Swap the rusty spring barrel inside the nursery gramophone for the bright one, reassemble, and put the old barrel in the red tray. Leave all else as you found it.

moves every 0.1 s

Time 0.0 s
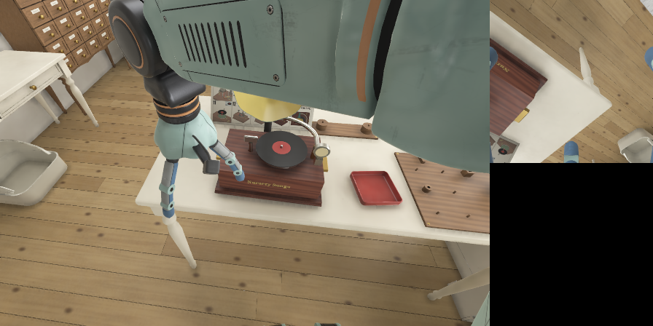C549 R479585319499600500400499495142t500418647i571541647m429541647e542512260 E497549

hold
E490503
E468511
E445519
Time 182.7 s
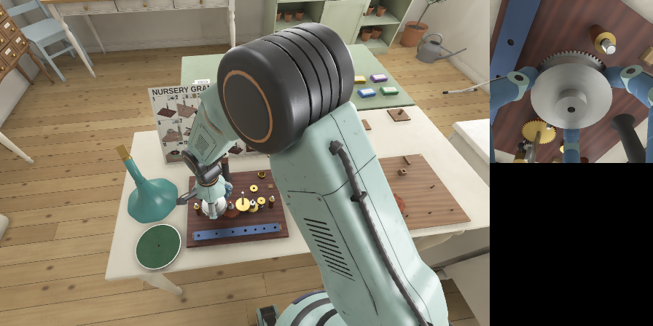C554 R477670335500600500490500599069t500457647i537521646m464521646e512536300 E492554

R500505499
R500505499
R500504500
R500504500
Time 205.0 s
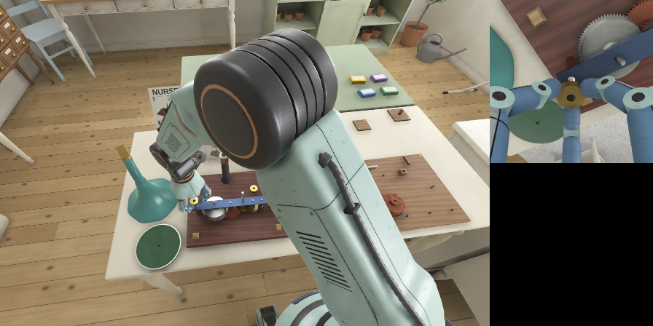C554 R462662334500600500562500421021t500480645i516509646m484509645e507535296 E492554

R500505500
R500506500
R500505500
R500504500
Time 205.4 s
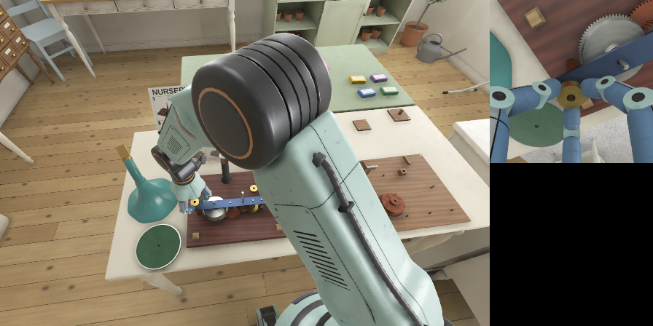C554 R463664334500600500562500421021t500480645i516509646m484509645e507536297 E492554

R500505500
R500505500
R500505500
hold
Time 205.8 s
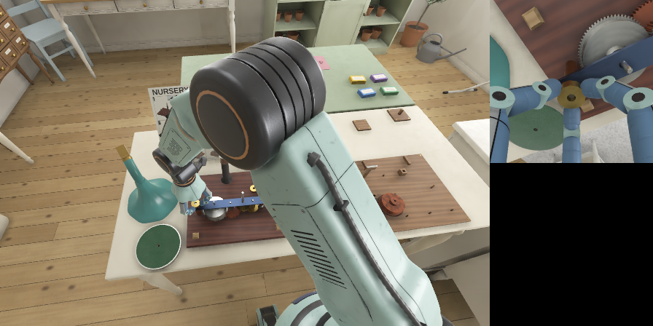C554 R463666333500600500562500421021t500481645i516509646m484510645e506537297 E492554

R500501500i485491492m513493494
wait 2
R500501500500508501500t500513495i482489489m516491491
R500501500500518501500t500513494i481489488m517491490
R500501500500535500500i480489488
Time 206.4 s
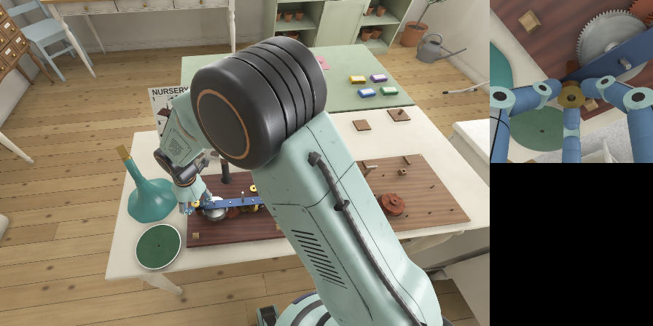C554 R462666333499600500551501414021t500481645i516509645m485509645e506537297 E492554

R500501500500550500500m517491490
R500501500500557500500
R500501500500559500500
R500501500500558500500
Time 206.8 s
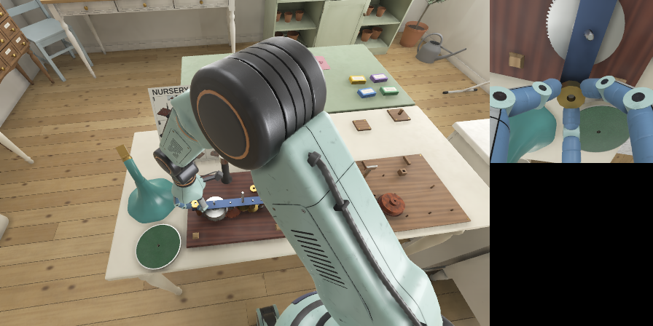C554 R462666334500600500473500404021t500481645i516509645m485509645e506537297 E492554

R500501500500558500500
R500501500500559500500
R501501499500558500500
R501501499500559500500
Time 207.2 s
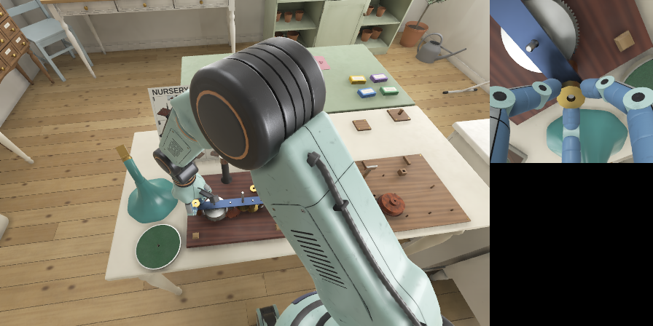C554 R462666334500600501409500459021t500481645i516509645m484509645e506537297 E492554

R500501499499558500500
R500501499499558500500
R500501499500559500500
R500501499500559500500
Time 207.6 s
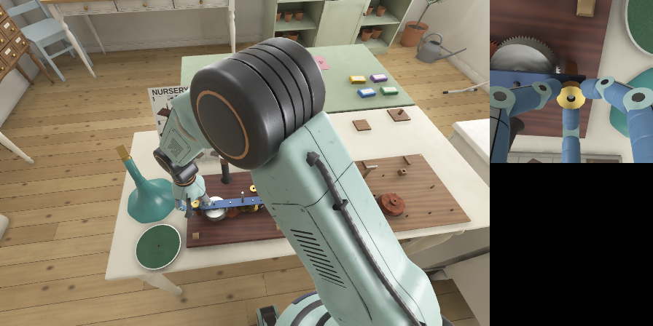C554 R462666334500600500410500543021t500481645i516509645m484509645e506538297 E492554

R500501499500559500500
R500501499500558500500t501513494m518492490
R499501499500558500500
R499501499500558500500
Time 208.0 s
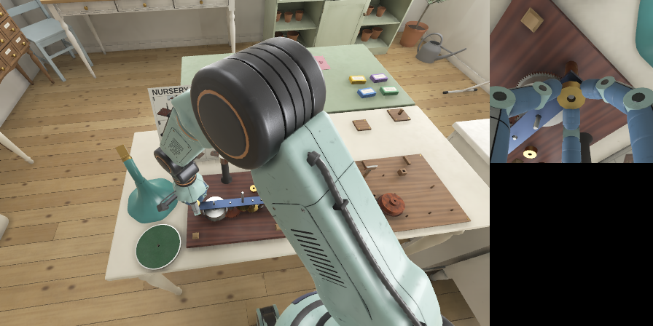C554 R463666334500600500476500597021t500481645i515509645m484509645e506538298 E492554

R499501499501558500500
R499501499501557500500
R499501499500557500500
R499501499500559500500
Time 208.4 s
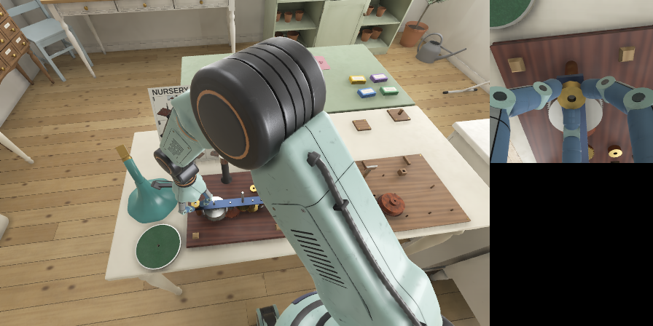C554 R463666334500600500559500581021t500481645i516510645m485509645e506538298 E492554

R499501500500559500500
R499501500500558500500
R499501500500557500500
R499501500500558500500
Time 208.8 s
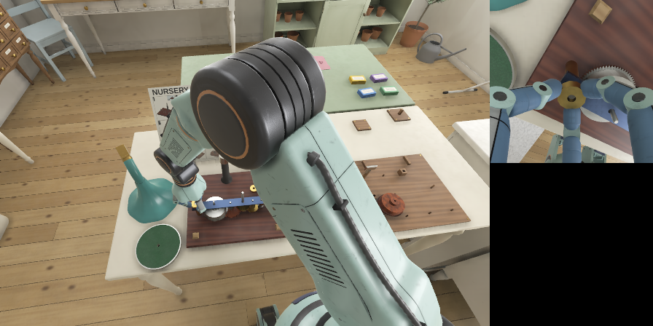C554 R463666334500600500600500506021t500481645i516509645m485509645e506538298 E492554

R499501500500554500500
R499501500500533500500
R499501500500513500500
hold
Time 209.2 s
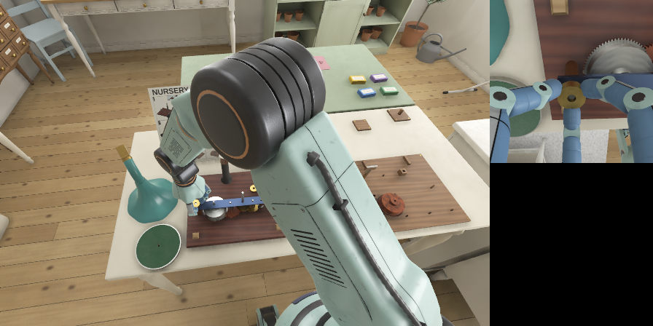C554 R462666334500600500589500455021t500481645i516509645m485509645e506538298 E492554

hold
R500501500500498500500t501510496i485491492m514494493
R500501500500497500500t500503499i495497498m505498498
R500501500500495500500t500499500i501500500m499500500
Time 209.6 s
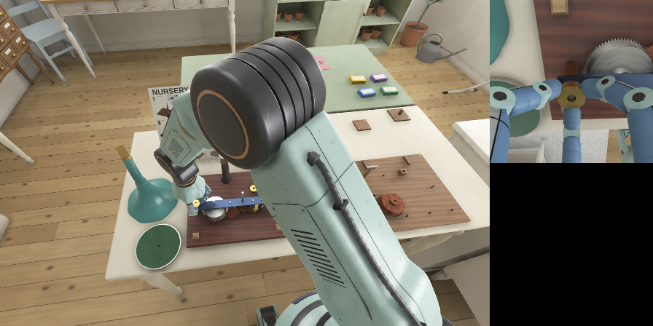C554 R463666334500600500590500456021t500481646i516510645m484510645e506538298 E492554

R499501500500490500500t500497500i503501500m497502500
R499500500500471500500t500496500i503502500m497502500
R500499500500451500500i502501500
R500498500500442500500t500499500
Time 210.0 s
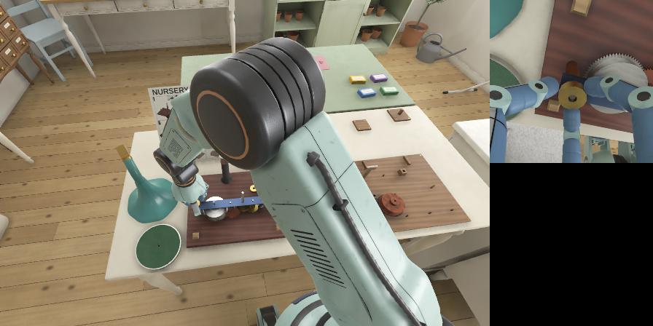C554 R462666333500600500600500496029t500477646i520512646m481511645e506538297 E492554

R500499500500440500500
R500499500500441500500t500499500i502501500m498501500
R500500500500441500500t500498501m497501501
R500500500500442500500t500497501i502501501
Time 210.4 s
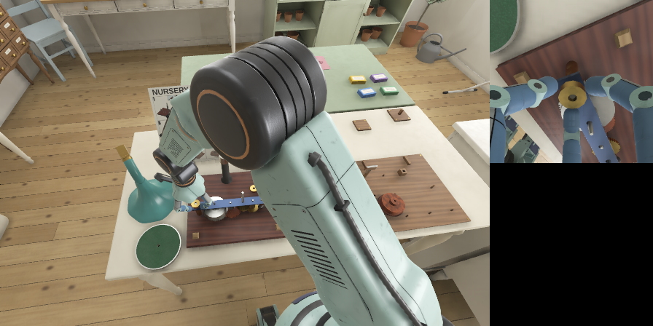C554 R462666333500600500565500576032t500476646i521512646m480512645e506537297 E492554

R500500500499441500500i502501501m498501501
R500500500499440500500
R500500500500441500500
R500500500500441500500
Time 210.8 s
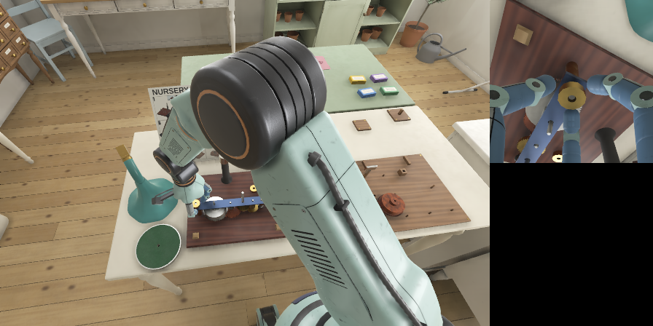C554 R462666333500600500483500599036t500474647i522513647m478513646e506537297 E492554

R500500500500440500500
R500501500500442500500
R500500500500441500500
R500500500499440500500
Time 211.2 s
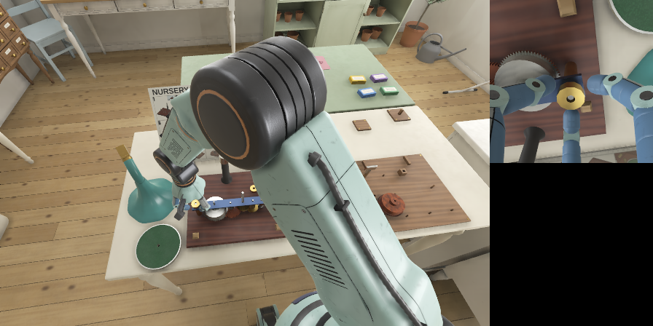C554 R462666333500600500412499548036t500474647i523513647m478513646e506537297 E492554

R500500500499441500500
R500500500500441500500
R500500500500441500500
R500500500500441500500
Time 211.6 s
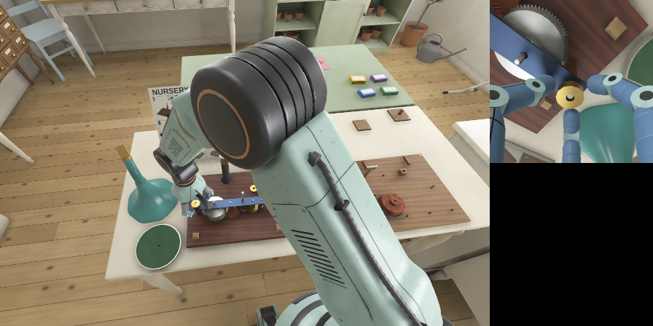C554 R462666333500600500407500462036t500474647i523513647m478513646e506537297 E492554

R500500500500441500500
R500500500500441500500
R500500500500440500500
R500500500500442500500
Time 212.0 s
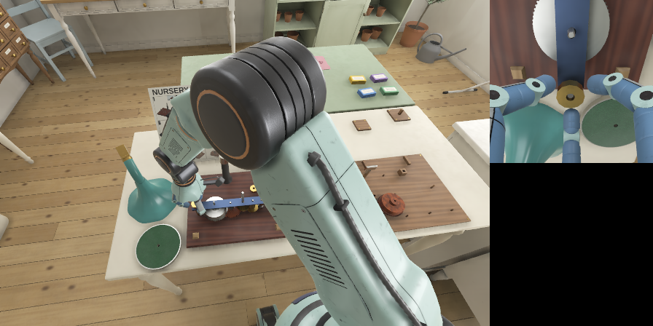C554 R462666333500600500471500404036t500474647i523513647m478513646e506537297 E492554

R500500500500441500500
R500500500500440500500
R500500500500444500500
R500500500500466500500
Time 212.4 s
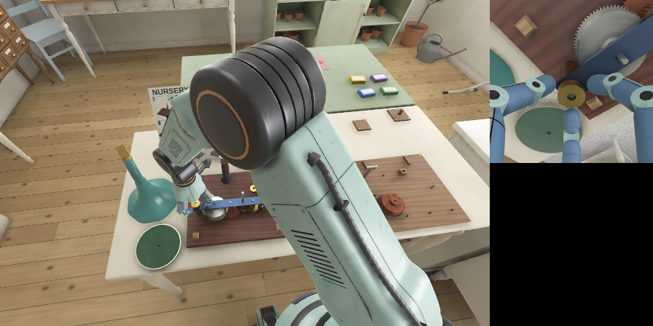C554 R462666333500600500555500417036t500474647i523513647m478513646e506537297 E492554

R500500500500489500500
hold
hold
Rt500505500i496497500m503498500
R500500500500502500500
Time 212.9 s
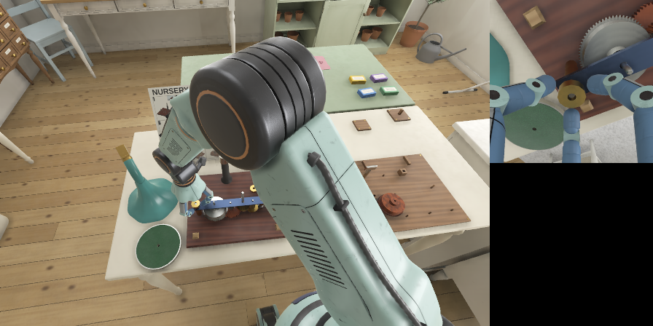C554 R462666333500600500563500422036t500474647i522513647m478513646e506537297 E492554

R500500500500503500500t500505500i495497500m503498500
R500500500500503500500t500504500i495497500m504498500
R500500500500504500500t500503500m503498500
R500500500500509500500t500502499i496498498m502499499
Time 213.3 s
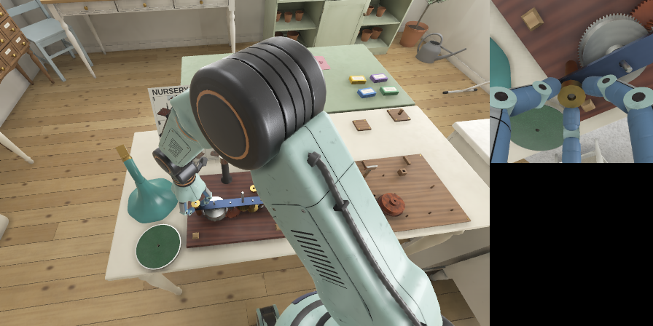C554 R462666334500600500559500419025t500480647i518510647m482510646e506537297 E492554

R500501500500529500500t500506497i491495495m506496497
R500501500500548500500t500509496i488494494m509494495
R500500500500556500500t500510495i487493493m510493494
R500500500500558500500t500511495i485492493m512492494
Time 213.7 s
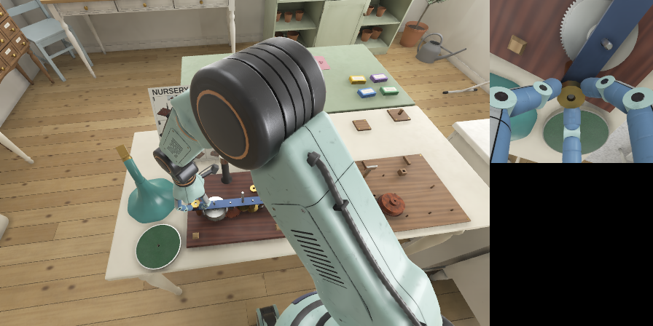C554 R463666334500600500502500400022t500481646i516509646m484510645e506538297 E492554

R500500500500560500500t500513494i484491491m513491492
R500500500500559500500t500514493i482490490m515489491
R500500500501558500500t500516492i481489488m517488490
R500500500500559500500
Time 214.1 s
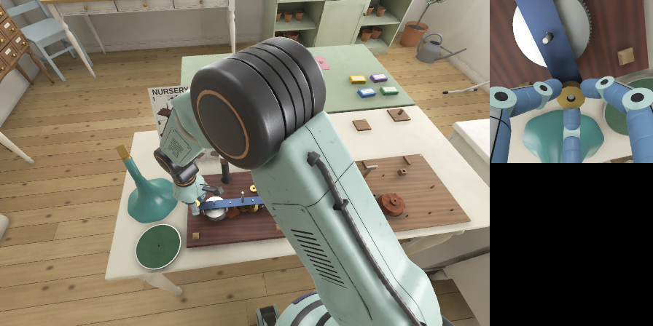C554 R463666334500600500431500428021t500482646i516509646m484510645e506538297 E492554

R500500499500559500500
R500499500500559500500
R500499500500558500500
R500500500500559500500
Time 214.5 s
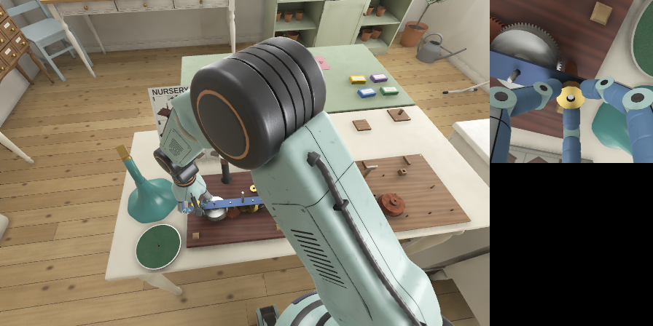C554 R463666334500600500402500519021t500481646i515509646m484510645e506538297 E492554

R500500499500559500500
R500499499500559500500
R500500499500559500500i483488489
R500500499500559500500
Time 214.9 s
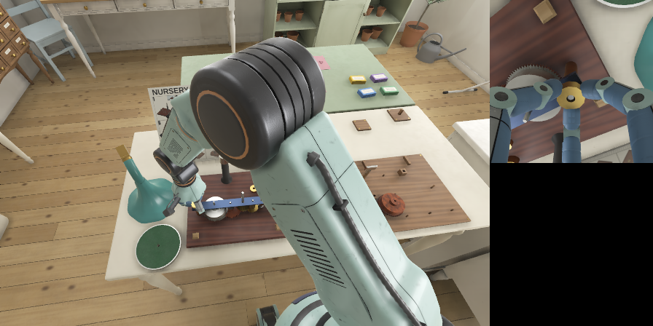C554 R462666334500600500452500588021t500482646i515510645m484510645e506538297 E492554

R500499499500559500500
R500500499500559500500
R500500499500559500500
R500499499500559500500
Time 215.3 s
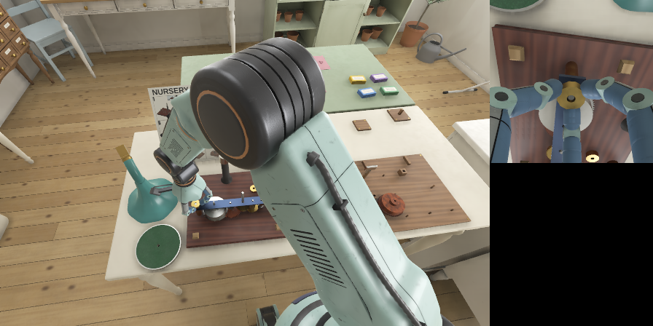C554 R463666334500600500539500592021t500482646i515510646m484510645e506538298 E492554

R500500499500558500500
R499500499501559500500
R499499499501559500500i482487489m516487489
R499500499500559500500
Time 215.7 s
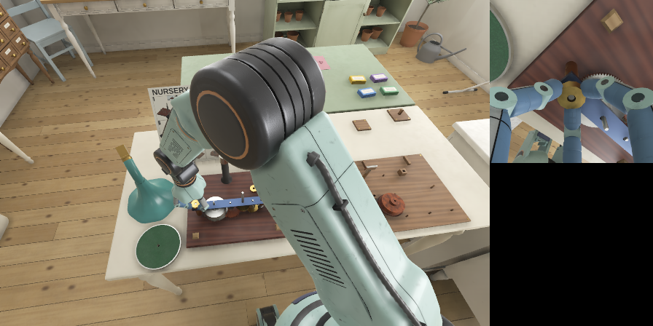C554 R463666334500600500596500529021t500482646i516510646m485510645e506538297 E492554

R499500499500560500500
R499499500500555500500
R499499500500534500500
R499500500500512500500
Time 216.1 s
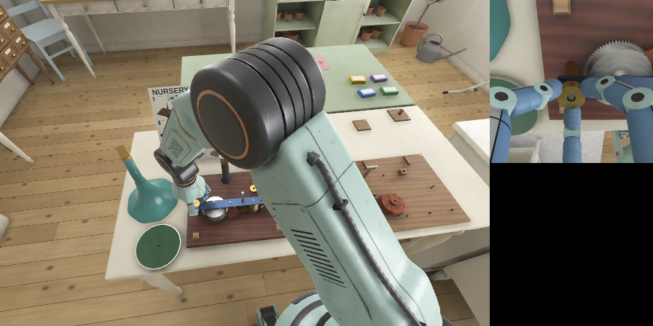C554 R463667334500600500590500457021t500482646i516509646m485510645e506538298 E492554

hold
Rm515486490
Rt500512494i486490492m512490493
R499499500500499500500t500504498i495497498m504496498
R499499500500498500500t500499500i501500500m499501500
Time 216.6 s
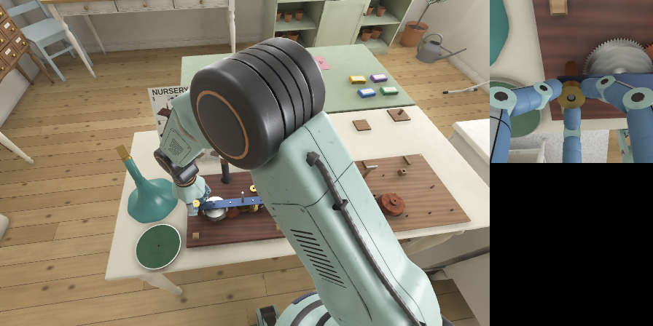C554 R463667334500600500589500455021t500481646i516509646m484510645e506538298 E492554

R499500500500495500500t500497500i503501500m497502500
R500500500500490500500t500496500i503501500m497502500
R500500500500471500500
R500500500500451500500m499500500
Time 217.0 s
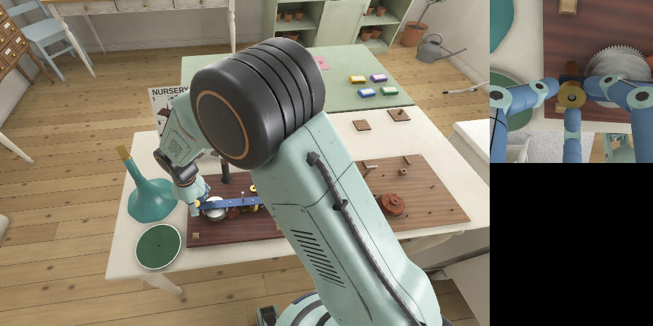C554 R463666334500600500597500476029t500477646i520511646m481512645e506538298 E492554

R500500500500443500500i501501500
R500500500500441500500t500499501i502501500m498500501
R500500500499441500500t500498501
R500500500499441500500i502501500m497501501
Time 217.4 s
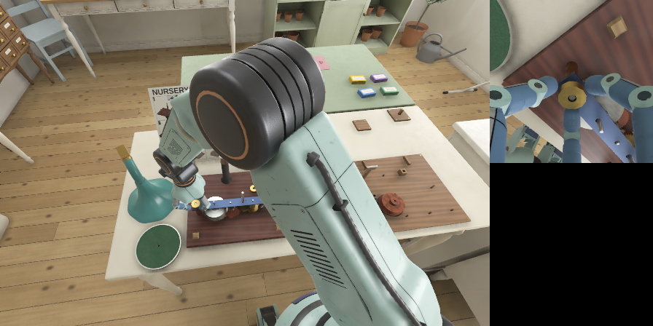C554 R462666334500600500580500560032t500476646i521512646m480512646e506538298 E492554

R500500500500442500500i501501500
R500500500500441500500t500499500
R500500500499440500500
R500500500499441500500
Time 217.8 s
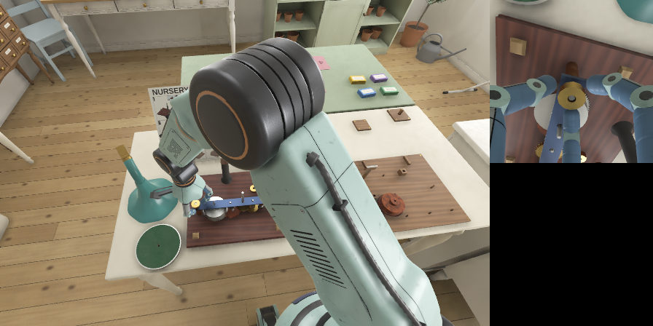C554 R462666334500600500505500600035t500475647i522513646m478513646e506538298 E492554

R500500500500441500500
R500500500500441500500
R500500500500440500500
R500500500499441500500
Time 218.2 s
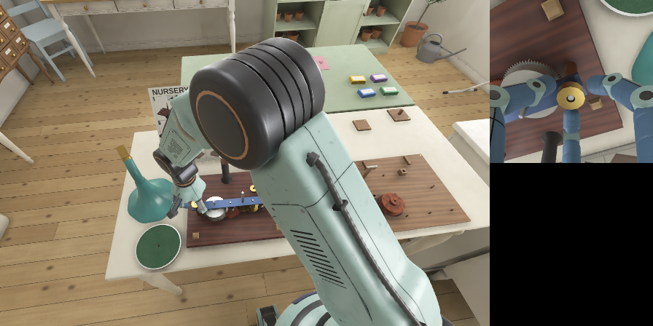C554 R462666334500600500425500567035t500474647i522513646m478513646e506538297 E492554

R500500500499441500500
R500500500500440500500
R500500500500440500500
R500500500500442500500
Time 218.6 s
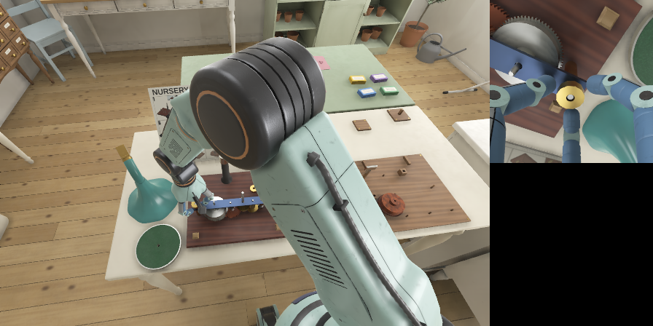C554 R462666334500600500401500484035t500474647i522513646m478513646e506538297 E492554

R500500500500440500500
R500500500500441500500
R500500500500442500500
R500500500500440500500
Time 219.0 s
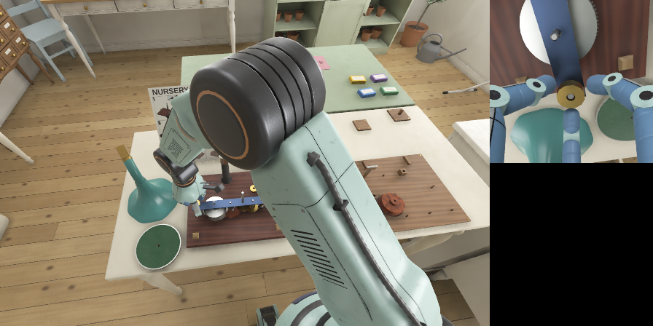C554 R462666334500600500450500413035t500474647i522513646m478513646e506538297 E492554

R500500500500440500500
R500500500500442500500
R500500500500441500500
R500500500500446500500
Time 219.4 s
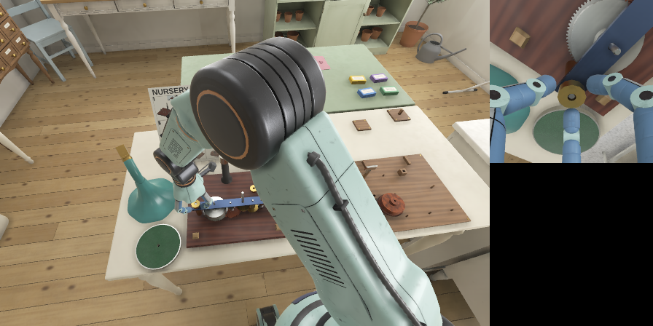C554 R462666334500600500536500407035t500474647i522513646m478513646e506538297 E492554

R500500500500465500500
hold
hold
hold
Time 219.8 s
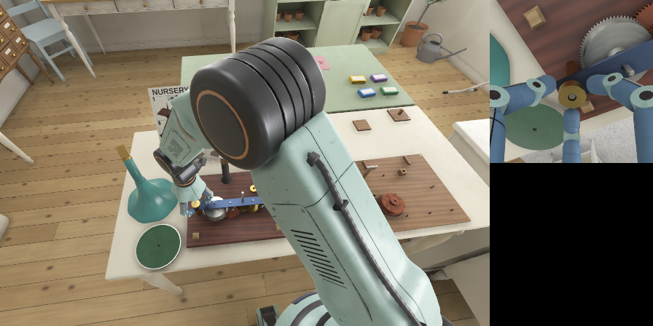C554 R462666334500600500563500422035t500474647i522513646m478513646e506538297 E492554

R500500500500501500500t500505500i496498500m504498500
R500500500500502500500
R500500500500502500500t500505500i496498500m504497500
R500500500500503500500t500504500i496498500m504497500
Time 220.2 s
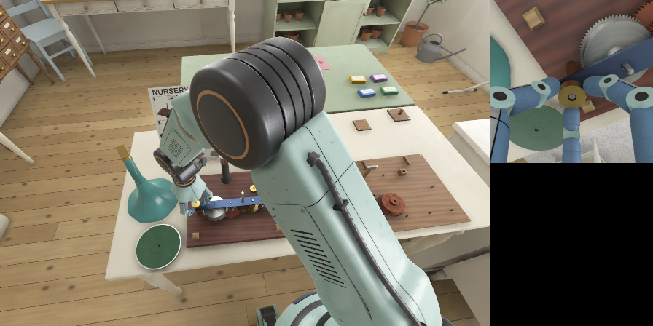C554 R462666334500600500561500421026t500479647i519511647m482511646e506538297 E492554

R500500500500505500500t500504498i496497498m504497498
R500500499500510500500t500508496i490494495m508495495
R500501499500528500500t500508496i489494494m509495495
R500500500500548500500t500510496i487494494m510494495
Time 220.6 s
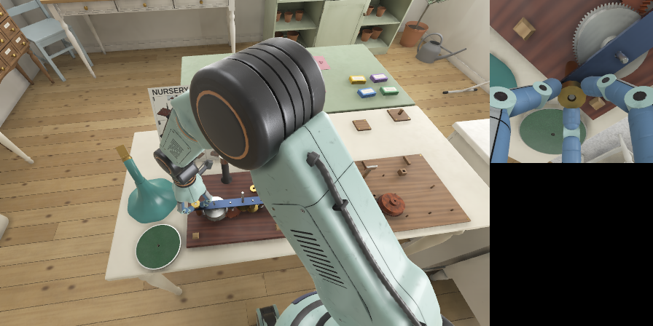C554 R462667334500600500533500406022t500481646i518509646m484509645e506538297 E492554

R500500500500557500500t500511495i485494493m511493494
R500500499500559500500t500513494i483493491m513492492
R500500499500558500500t500514493i481492490m516490491
R500500499500559500500t500516492i480491489m518490490
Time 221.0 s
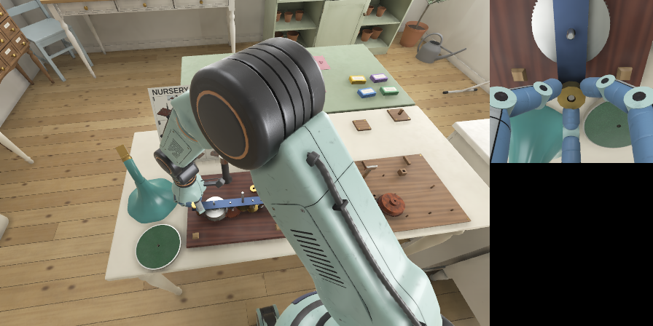C554 R463667334500600500449500414021t500481646i517509645m484509645e506538297 E492554

R500499499500559500500
R500499499500560500500
R499499499500560500500
R499499499500559500500
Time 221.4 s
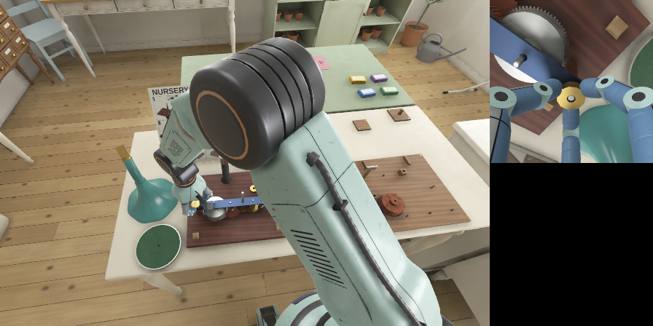C554 R463667333500600500401500487021t500481646i516509645m484509645e506538297 E492554

R500499500500559500500
R500499500500559500500
R499499500500559500500
R499499500500559500500
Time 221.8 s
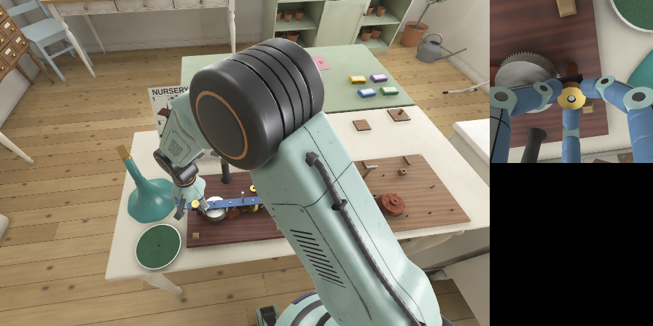C554 R463667334500600500427500568021t500482646i516509645m484509645e505538298 E492554

R499499500500559500500
R500499500501559500500
R500499500501560500500
R500499500500559501500
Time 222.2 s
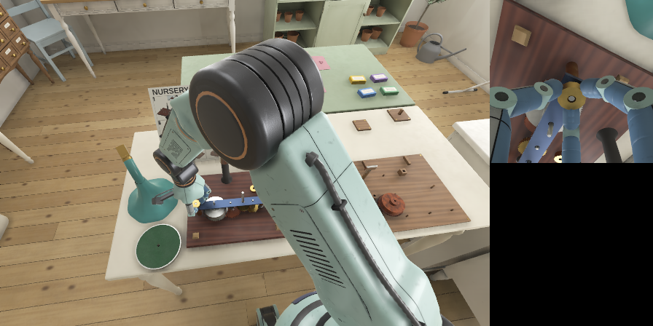C554 R463667334500600500506500600021t500482646i516509645m484509645e506538298 E492554

R500499500500559501500
R500499500500560500500
R500499500500560500500
R500499500501558500500i480492489m518488489
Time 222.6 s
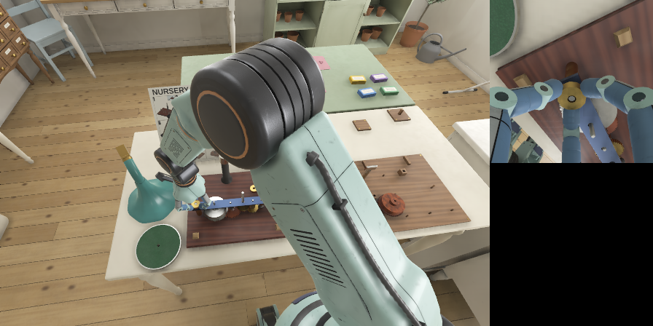C554 R463667334500600500582501558021t500482646i516509645m484509645e506538298 E492554

R500499499501558500500
R500499499500560500500
R500499499500559500500
R500499499500555500500
